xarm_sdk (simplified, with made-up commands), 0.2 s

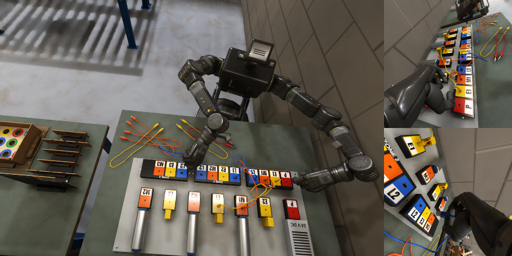R 754 -159 976, 19 -63 -75, 96 26 2, 1, tips 17 35 107, 19 57 109, 6 45 63, -10 43 56, -22 41 51. L 659 323 984, -19 -19 -96, -71 71 0, 12, tips 17 -27 107, 18 -66 108, 7 -44 74, -10 -40 66, -21 -39 59. Base. Camera 1004 -104 1742, -47 -9 -88, -32 94 8
right.set_servo_cartesian([753.7, -159.3, 975.8, 178.4, 41.0, 104.1])
right.set_gripper_position(8)
right.move_thumb(16.8, 34.8, 106.6)
right.move_index(18.9, 56.7, 109.4)
right.move_middle(6.0, 44.7, 62.6)
right.move_ring(-9.8, 42.6, 55.7)
right.move_little(-21.7, 41.5, 50.6)
left.set_servo_cartesian([659.3, 322.6, 984.3, -180.0, -15.4, -135.2])
left.set_gripper_position(111)
left.move_thumb(17.5, -27.5, 106.8)
left.move_index(17.5, -66.3, 107.8)
left.move_middle(6.5, -43.6, 74.1)
left.move_ring(-10.0, -39.8, 66.4)
left.move_little(-21.1, -39.0, 59.1)
base.move(0.0, 0.0, 0.0)

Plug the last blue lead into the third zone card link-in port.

right.set_servo_cartesian([775.2, -162.6, 965.5, 177.5, 50.5, 105.5])
right.set_gripper_position(0)
right.move_thumb(20.4, 59.1, 89.5)
right.move_index(23.9, 32.5, 89.7)
right.move_middle(6.0, 44.7, 62.5)
right.move_ring(-9.9, 42.8, 55.5)
right.move_little(-21.1, 40.7, 51.4)
left.set_servo_cartesian([659.8, 322.5, 983.9, -180.0, -15.4, -135.1])
left.set_gripper_position(112)
left.move_thumb(17.6, -27.2, 106.8)
left.move_index(17.8, -66.3, 107.5)
left.move_middle(6.6, -43.7, 74.2)
left.move_ring(-10.3, -40.3, 65.6)
left.move_little(-20.8, -38.9, 59.2)
base.move(0.0, -0.1, 0.0)
